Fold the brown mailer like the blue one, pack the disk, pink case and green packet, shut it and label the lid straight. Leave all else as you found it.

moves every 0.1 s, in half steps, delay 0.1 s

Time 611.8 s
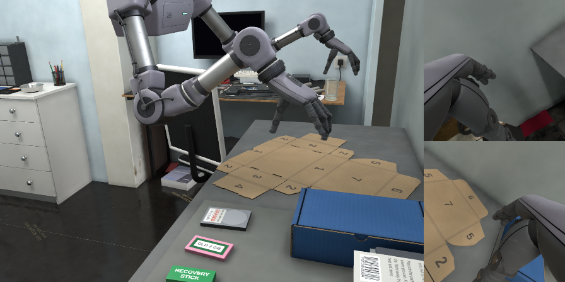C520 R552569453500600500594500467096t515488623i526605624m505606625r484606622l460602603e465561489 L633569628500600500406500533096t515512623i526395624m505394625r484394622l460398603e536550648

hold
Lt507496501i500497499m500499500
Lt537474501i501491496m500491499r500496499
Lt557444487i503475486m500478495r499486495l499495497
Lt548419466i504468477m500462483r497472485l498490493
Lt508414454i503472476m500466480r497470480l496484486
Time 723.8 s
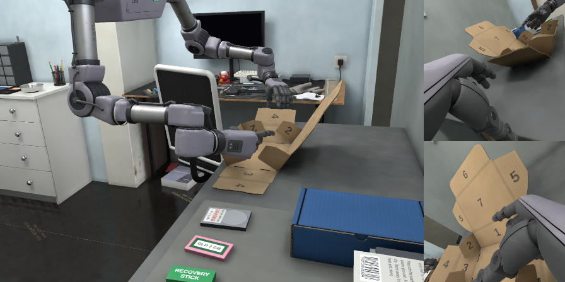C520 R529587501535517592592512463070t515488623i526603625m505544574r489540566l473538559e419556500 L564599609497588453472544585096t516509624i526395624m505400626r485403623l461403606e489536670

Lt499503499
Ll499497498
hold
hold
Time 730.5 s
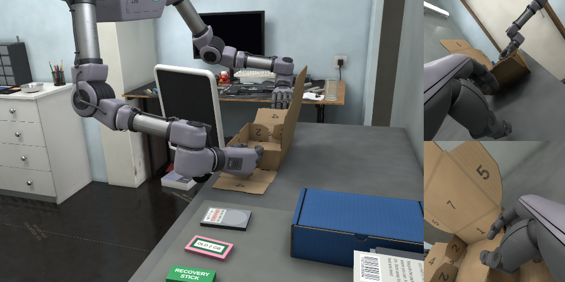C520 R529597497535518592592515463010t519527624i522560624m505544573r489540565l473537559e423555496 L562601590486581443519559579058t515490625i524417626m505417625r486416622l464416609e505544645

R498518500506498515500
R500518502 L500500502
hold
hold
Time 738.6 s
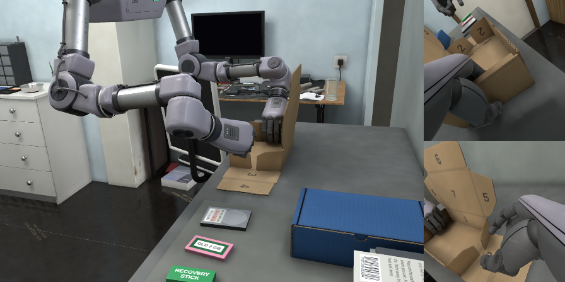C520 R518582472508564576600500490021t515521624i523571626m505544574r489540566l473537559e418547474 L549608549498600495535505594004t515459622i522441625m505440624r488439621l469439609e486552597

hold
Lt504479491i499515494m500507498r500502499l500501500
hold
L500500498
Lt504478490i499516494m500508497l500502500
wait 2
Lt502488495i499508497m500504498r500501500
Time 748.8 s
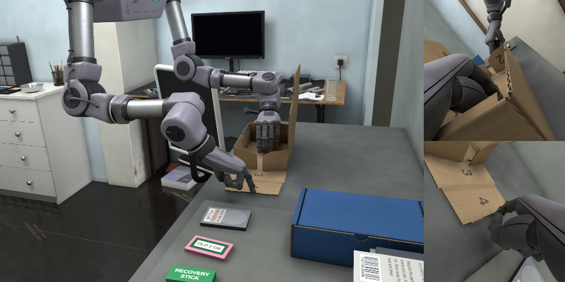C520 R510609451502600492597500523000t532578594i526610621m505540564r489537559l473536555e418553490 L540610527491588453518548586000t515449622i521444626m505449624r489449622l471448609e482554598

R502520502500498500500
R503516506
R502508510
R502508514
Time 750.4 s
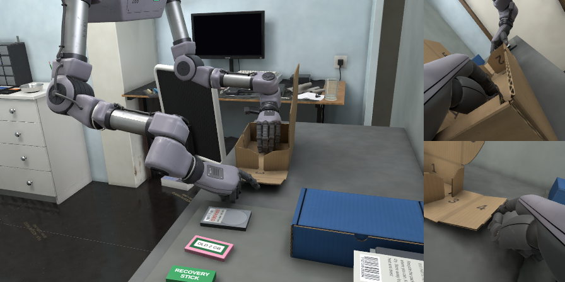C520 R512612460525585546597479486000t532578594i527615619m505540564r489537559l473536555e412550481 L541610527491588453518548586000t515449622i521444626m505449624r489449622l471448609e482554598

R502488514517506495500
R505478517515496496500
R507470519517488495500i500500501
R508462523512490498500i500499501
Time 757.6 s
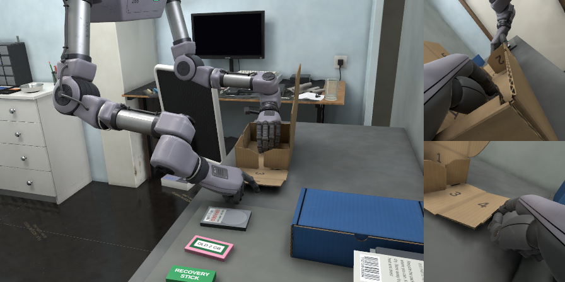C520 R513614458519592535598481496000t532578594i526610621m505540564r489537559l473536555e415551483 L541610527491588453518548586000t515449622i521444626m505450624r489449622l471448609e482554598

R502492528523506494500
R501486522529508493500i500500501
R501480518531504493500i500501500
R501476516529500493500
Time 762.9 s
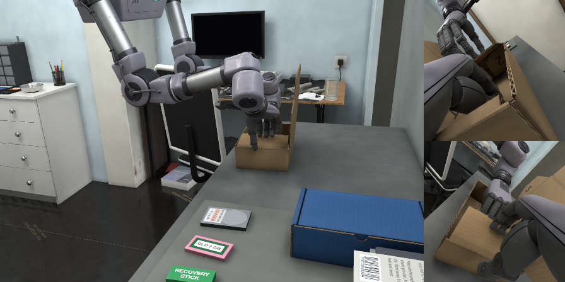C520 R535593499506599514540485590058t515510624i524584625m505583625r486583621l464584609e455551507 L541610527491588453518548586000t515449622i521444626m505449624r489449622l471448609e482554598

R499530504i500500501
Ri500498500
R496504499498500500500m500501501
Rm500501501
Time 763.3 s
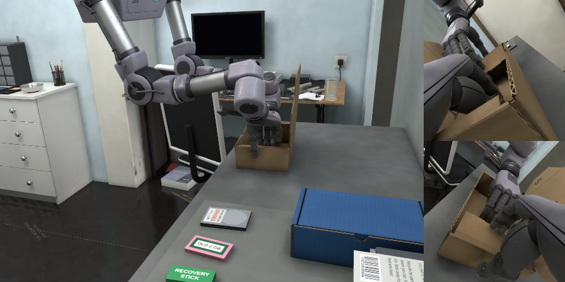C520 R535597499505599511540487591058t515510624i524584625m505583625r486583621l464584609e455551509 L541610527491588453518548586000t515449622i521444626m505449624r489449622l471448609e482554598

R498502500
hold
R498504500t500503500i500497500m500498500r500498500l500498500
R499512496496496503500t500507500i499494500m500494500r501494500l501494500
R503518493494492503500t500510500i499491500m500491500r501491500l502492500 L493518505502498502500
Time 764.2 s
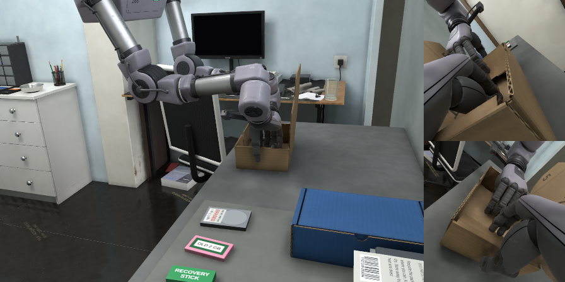C520 R535602498502600508533492594045t515519624i523575625m505582626r487575621l466575609e460549508 L541610527492588452518548586000t515449622i521444626m505449624r489449622l471448609e481554599

R497522496496486501500t500505499i500497499m500496499r500499500 L497496507
R497522496496488501500 L497476507
R498520498498494502500t500505500i500496500m500497500l500498500 L497454507500500502500
R499518496t500503500i500496500m500498500r500499500 L499442508
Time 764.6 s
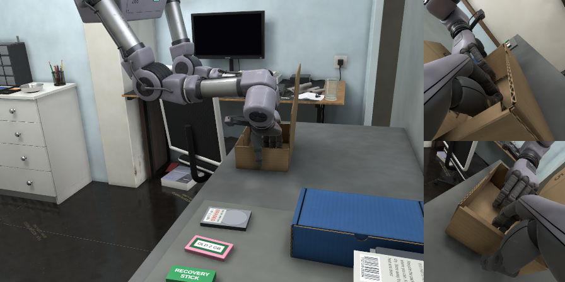C520 R535606497502600505525494597038t515523623i523574624m505578625r487574622l466573609e463547507 L540606528492588454517547587000t515449622i521444626m505450625r489449622l471448609e479555599

R501514494500502500500m500498500l500498500 L500432514t504477487i498519492m500508496
R499514496500506498500t500503500i500496500m500497500r500499500l501498500 L501422522t502486492i499513495m500505498
Rt500504500i500496500r500499500 L500422526t501494496i499508497m500503499
Rt500505499i500495500m500497500r500499500l500498500 L500430524t500503500i500503499m500501501
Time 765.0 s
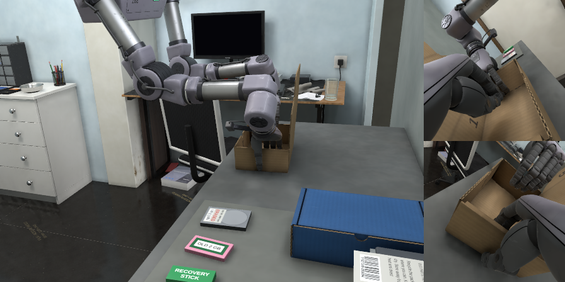C520 R535608496502600506527494596032t515526624i523571625m505575625r487573622l467571609e462547506 L540591532492588454516547587000t515450622i521444626m505450625r489449622l471448609e476555601

Rt501507499i500494500m500497500r500498500l501497500 L500460514t499504500i500502499m500499500
Rt501508498i500494499m500497499 L501488504m500499501
Rt501509498i500494499m500497500r500498500l501497500 Li500502500
Rt501510498i499493499m500497500r500498500
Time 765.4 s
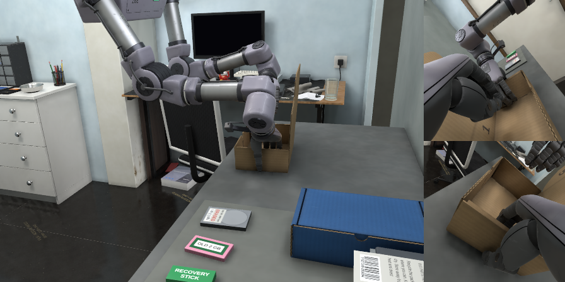C520 R535609496502600505527494596027t515528623i522569625m505571624r487571622l468568609e462547506 L540584534491588454516547587000t515454622i521444626m505451625r489449622l471448609e476555602

Rt501511497i499492498 Lt499501500
Rt501513497i499491498m500497499r500498499l500499500
Rt501514496i499490498m500497499r500498499l500498500 Lm500498500
Rt501515496i499490498m500497499
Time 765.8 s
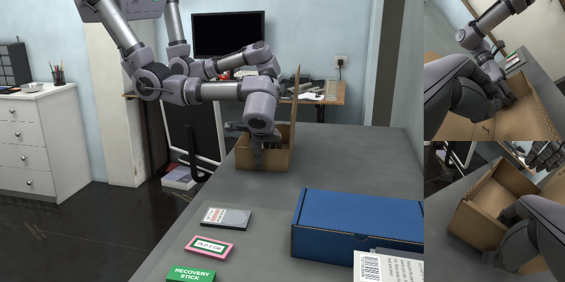C520 R535609496502600505527494596025t515529623i522568625m505569625r487569621l468566609e462547506 L540584534491588454516547587000t515454622i521444626m505451625r489449622l471448609e476555602

Rt502516495i499489497m500497499r500499500 L500500500t499501500
Rt502518495i499488497m500496499 Li500502499
hold
R500502500t502520493i499487496m500496499r500498500l500499500 Lm500498501
Lt500501500
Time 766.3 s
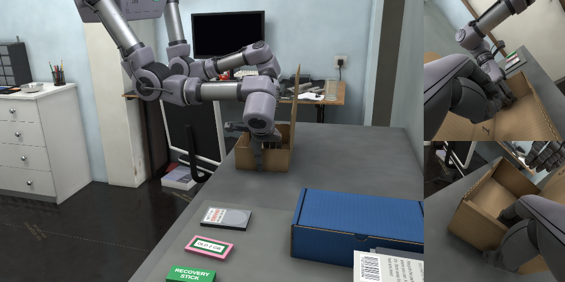C520 R535609496502600506527494596023t515530624i522567625m505568624r487568621l468565610e462547506 L540584534491588454516547587000t515454621i521444626m505450625r489449622l471448609e476555602

R500504500t503522492i499485496m500495499
hold
Rt503524492i499484496m500495499r500497499l500498500
Rt503525491i499484495m500494498
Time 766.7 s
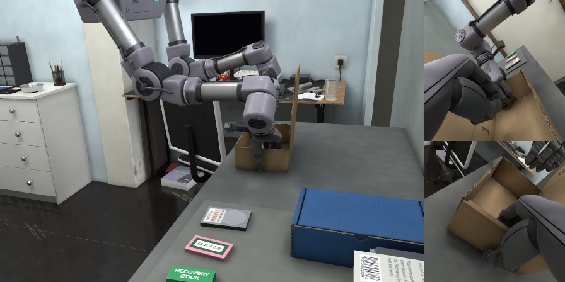C520 R535609496502600506527494596022t515530623i522567625m505568625r487567621l468564610e462547506 L540584534491588454516547587000t516455621i521445626m505449625r489449622l471448609e476555602

hold
R500506500t504527489i499483494
Li500502499
Rt504527489i499483495r500498500 Lm500501500
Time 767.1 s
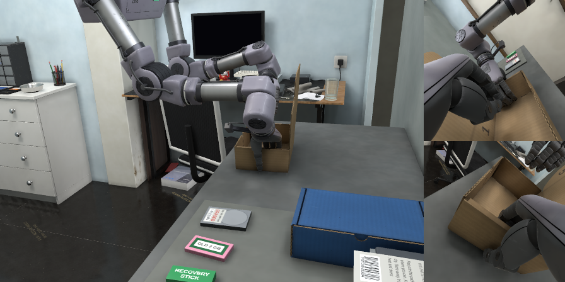C520 R535609495502600505527494596018t515533623i522565624m505566624r488566621l469563610e462547506 L540584534491588454516547587000t516455621i521445626m505449626r489449622l471448609e476555602

Rt504527489i499483495m500494499l500497499
hold
Ri499483495r500497500l499497499 Lt500499500i500502500
Rt504525490i499483495m500495499r500498500l499498500
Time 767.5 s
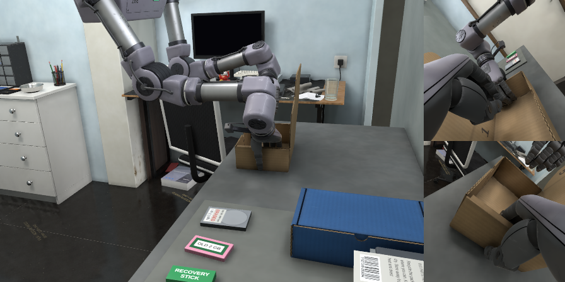C520 R535609495502600505527494596011t515536622i522562624m505563624r488564621l469561609e462547506 L540584534491588454516547587000t515456621i521445626m505450626r489449622l471448609e476555602

Rm500495499r500498500l499499500
Rt504524490i499484494m500495499r500498500l499499500 Lt500499500
Rt503521491i499484494m500495499l499497500 Li500502499
R498500500i499483494r500498500l498497500
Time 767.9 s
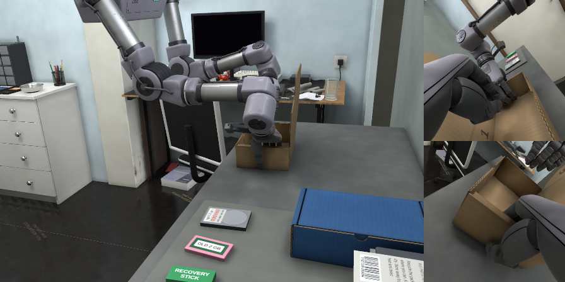C520 R535609496502600506527494596004t515541622i522559624m505560624r488562621l469561609e462547506 L540584534491588454516547587000t515456622i521445626m505450626r489449622l471448609e476555602

Rr500498500l498497499
R500500500t504522490i499483493m500495498l498497499
R500498500t504523489i499483493m500495498r500498499l498498500
Rr500497499l497499500
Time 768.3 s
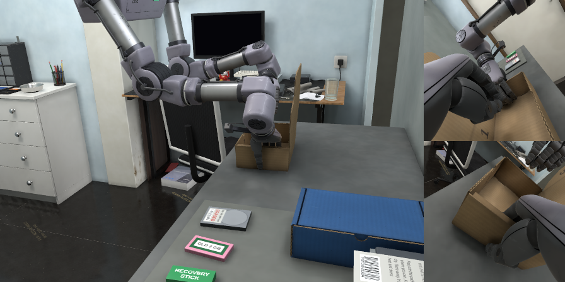C520 R535609496502600505527494596004t515540622i521559625m505560624r488560621l469560609e462547506 L540584534491588454516547587000t515455622i521445626m505450626r489449622l471448609e476555602

R500498500i499482493l497498500
Rr500498500l497498500 Li500503499m500501499
R502498500l497498500
Rl497498500
Rr500498499l497498499
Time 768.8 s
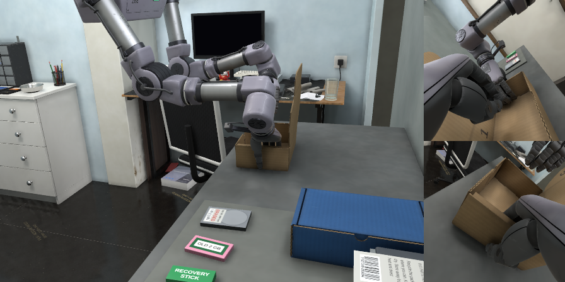C520 R535609496502600505527494596004t515540622i521559625m505559624r488559621l469559609e462547506 L540584534491588454516547587000t515456622i521445626m505450625r489449622l471448609e476555602

Rl496498499
Rl496498500
Rt503520491i499485494m500496499l497500500
Rt501509497i500494498m500498500r500499500l499500500 Lt500498500
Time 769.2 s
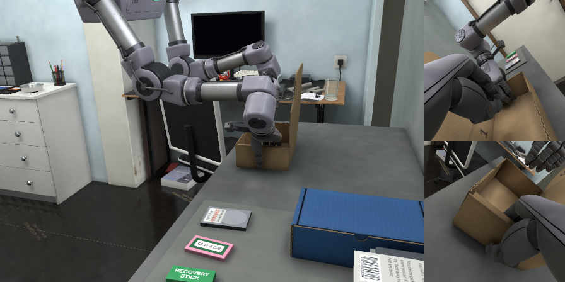C520 R535609496502600505527494596004t515540622i521559625m505559624r488559621l469559609e462547506 L540584534491588454516547587000t515456622i521445626m505450625r489449622l471448609e476555602

Rt500499500i500501500m500500499r500501500
R500502500m500501500
Rr500501500l500501500
R500496502500496500500t500500499i500501500m500501500r500501500l500502500
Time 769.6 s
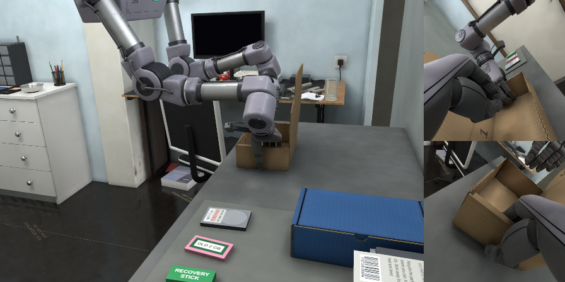C520 R535609496502600505527494596008t515538623i522561625m505561624r488560621l469560608e462547506 L540584534491588454516547587000t515455622i521445626m505450625r489449622l471448609e476555602

R500488500500492500500t500498500i500502500m500502500r500503500l499503500
R500482500500492500500t500496500i500504500m500504500r500504500l499504500
R500480500500492500500m500503500l500502500 Li500502499
R500488500500494500500t500496501l500502500 Lt500499499
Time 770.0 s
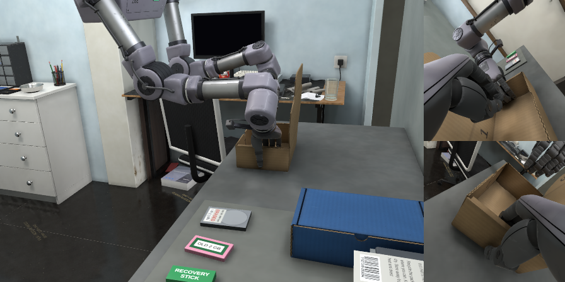C520 R535606496502600505522494597015t515534623i522564625m505564624r488564621l468564608e463547506 L540584534491588454516547587000t515455622i521445626m505450625r489449622l471448609e476555602

R500496500t500496501l500502501
Rt500496501m500500501r500501501 Lt500499500
Rt500498501i500499500m500501501 Lt500499500
Rt500503501i500495500m500497501r500497500l501496500
Rm500495500r500495500l501495500
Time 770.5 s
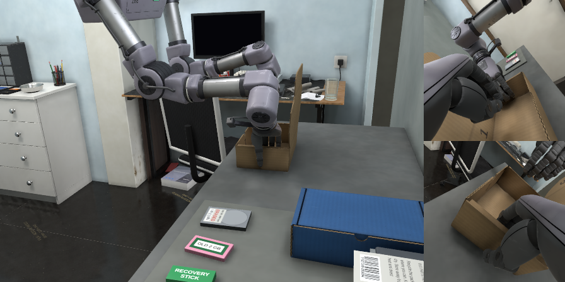C520 R535605496501600505521494598019t515530624i522564625m505565625r488565622l468565609e464547506 L540584534491588454516547587000t515455622i521445625m505450625r489449622l471448609e476555602

Rt500505500i499494500m500495500r500495500l501495500
Rt500505500i499494500m500494500r500495500l501495500
Rt500505500i499494500m500495500r500495500l501495500
Rt500499500i500499500m500494500r500495500l501494500
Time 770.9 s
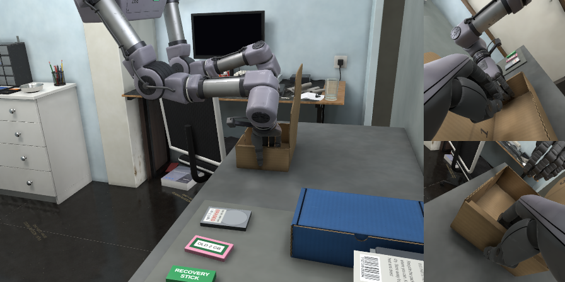C520 R535605496501600505521494598008t515535625i521558626m505558626r488558622l470558610e464547506 L540584534491588454516547587000t515455622i521445625m505450625r489449622l471448609e476555602

R500500500t500502499i500498499m500499499r500495500l501494500
Rt501513496i499492497m500498498r501494500
Rt503525490i499486495m500495497
Rt504534484i498482492m500492496r500495498l500497499
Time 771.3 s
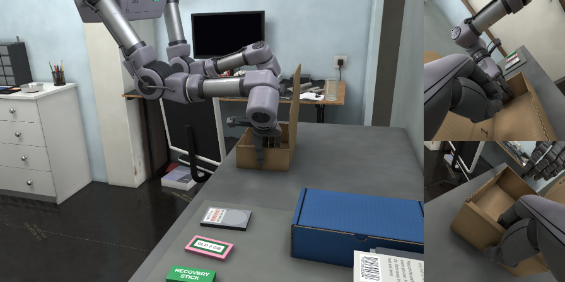C520 R535605496501600505521494598005t515536625i521556626m505556625r489553623l471553610e464547506 L540584534491588454516547587000t515455622i521445625m505450625r489449622l471448609e476555602

Rr501493497l500497499
Rt504532485i498482492l500497499
Rl500498499
Rm500493497
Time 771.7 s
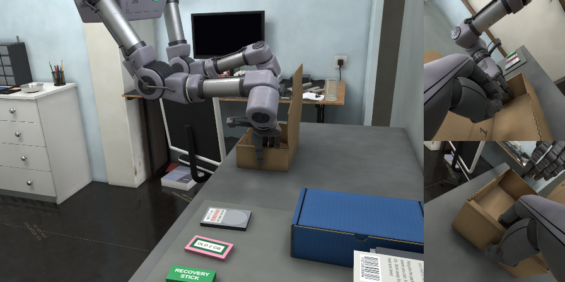C520 R535605496501600505521494598003t515537624i521556626m505555625r489552622l471551609e464547506 L540584534491588454516547587000t515455622i521445625m505450625r489449622l471448609e476555602

hold
Rl499500500
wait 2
B500497500
B501486501
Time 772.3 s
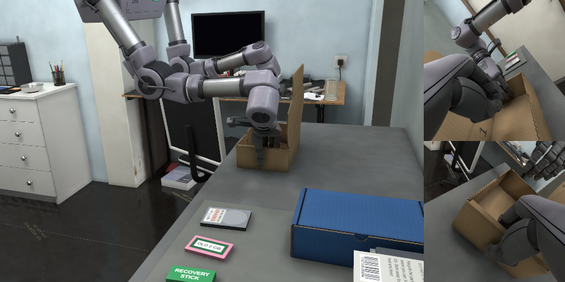C520 R535605496501600506521494598003t515537624i521556626m505555625r489552622l471551609e464547506 L540584534491588454516547587000t515455622i521445625m505450625r489449622l471448609e476555602

B502471503
B503457504
B503451504
B502454504
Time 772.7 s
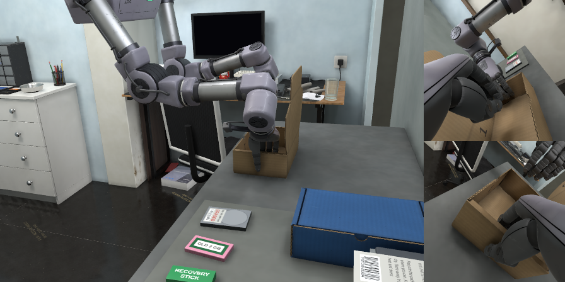C520 R531605481501600505520494598003t515537624i521556626m505555625r489552622l471551609e459547491 L535584520492588454516547587000t515455622i521445625m505450625r489449622l471448609e470555587

B502467503
B501483502
hold
Rm500494497r501493497
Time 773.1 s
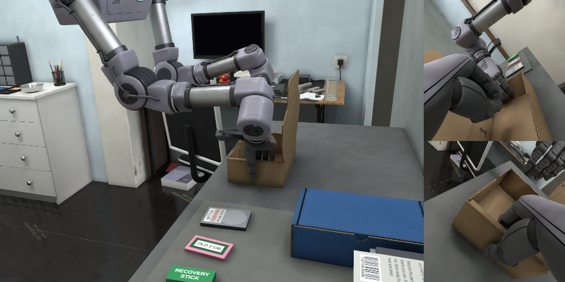C520 R528605473501600505519494598003t515537624i521556626m505555625r489552622l471551609e456547482 L532584511492588454515547587000t515455622i521445625m505450625r489449622l471448609e467555579

hold
hold
hold
hold
R502506502500508500500
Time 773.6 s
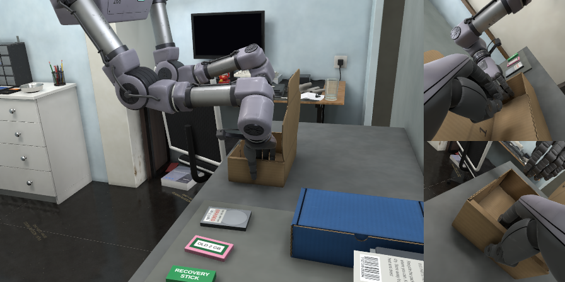C520 R528605474501600505519494598003t515537624i521556626m505555625r489552622l471551609e457547483 L533584512492588454515547587000t515455622i521445625m505450625r489449622l471448609e467555579

R504510501500514500500
R505514503500518500500
R505518503500518500500
R500520502500512502500m500493496r500494497
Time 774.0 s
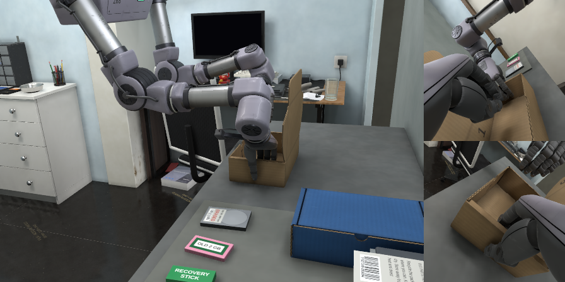C520 R529605474502600505530494595003t515537624i521556625m505555625r489553622l471552609e454548484 L533584512492588453515547587000t515455622i521445625m505450625r489449622l471448609e467555579

hold
hold
R496518503
Rt503525490i499486495m500494498r500496498 L501500504
R496516503500500500500t501509497i500495498m500498499r500499500l500499500 L508502511504504499500
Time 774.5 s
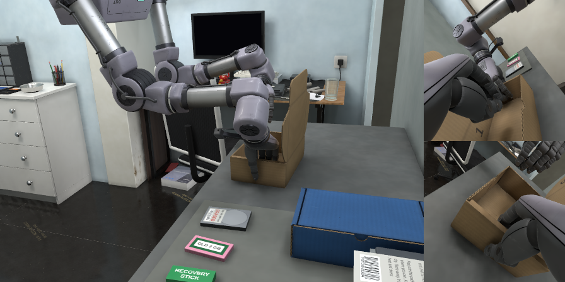C520 R529605474502600505532495595003t515537624i521556626m505555624r489553622l471552609e454548484 L533584512492588454515547587000t515455622i521445625m505450625r489449622l471448609e467555579

R496514503500498500500t500499500i500501500m500501500r500501500l500501500 L515504520506508501500
R496512503500498502500 L518504525508508501500
R496506501500498502500m500501500r500501500l500502500 L517506528508508501500
R498498500500496500500t500500499i500501500m500501500r500501500 L518506523508510501500
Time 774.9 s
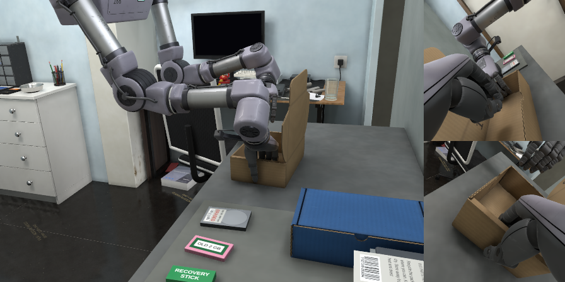C520 R529606474502600505530495595007t515535625i521558626m505556624r489554622l471553609e454548484 L536585517489590459520543588000t515455622i521445625m505450625r489449622l471448609e473555582

R500492500500496500500t500498500i500503500m500503500r500503500l499503500 L520506523508510501500
R502470500t500494499i501507499m500507500r499508500l499505500 L520506523508508501500
R500446500500498500500t500491500i501510499m500510501r499513500l497514500 L518508525510508500500
R500434500t500491500i501510500m500511501r499509499l498512500 L518506525510510500500
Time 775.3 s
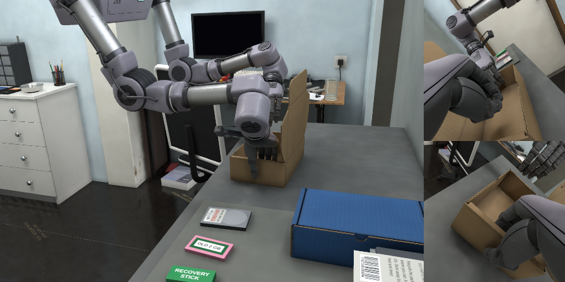C520 R529600474502600505528495596020t515529624i522565625m505563625r488563622l469560609e454548484 L540586523486593466526537589000t515455622i521445625m505450625r489449622l471448609e480554584

R498438498502498502500r499508500 L520506525508510501500
R494452499512502500500i500502500m500503500l499505500 L520506523508508501500t500498500
R488466498524504498500 L518506522508508501500
R481484497534506499500r500501500 L510502513
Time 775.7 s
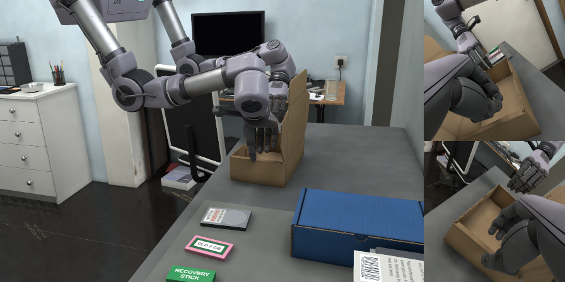C520 R528589474503599513529486595032t515523624i523570625m505570625r487570622l467570609e452548481 L544588528483595472532532589000t515455623i521445625m505449625r489449622l471448609e486552585

R480490499538508500500l500501500 Li500503499
R486494498528506500500
hold
hold
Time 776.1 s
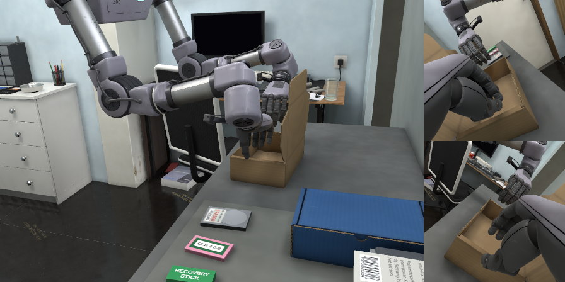C520 R525588475504595531532469590032t515523624i523570625m505570625r487571622l467571609e448549473 L544588529483595473532531589000t515455623i521445625m505449626r489449622l471448609e487552586

R500502502 Lt500499499
hold
hold
Lt503497499i500498501m500501500
Lt523489495i502475503m500488505r499494502l500499500
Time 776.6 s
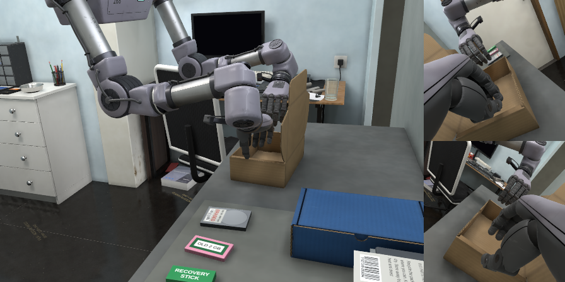C520 R525588475504595531532469589032t515523624i523570625m505570625r487571622l467571609e448549474 L544588529483595473532531589000t516455622i521444626m505449626r489449622l471448609e487552586

Lt540476485i506442494m500450506r497468505l498490502
Lt540465471i508426476m500423494r494435496l492461498
Lt521460463i506442470m500424477r492422477l488446487
Lt498465467m500449471r494444473l489449477
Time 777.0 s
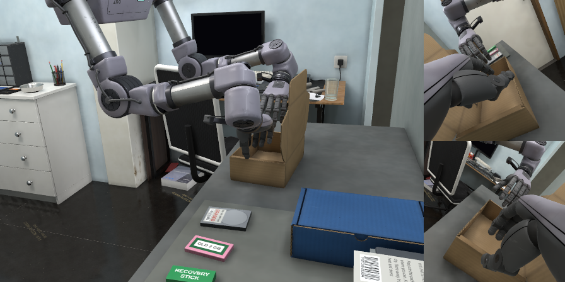C520 R525588475504595531532469589032t515523624i523570625m505570625r487571622l467571609e448549474 L544588529483595473532531589034t565418593i529367608m505372623r483383619l463410608e487552586

Lt491479481m500477482r497476482
Lt495492494i500497496m500490491r499491491
Lt499497499m500496496l499495495
Rt505502501i500504501m500501500 Lt498498500l499497496
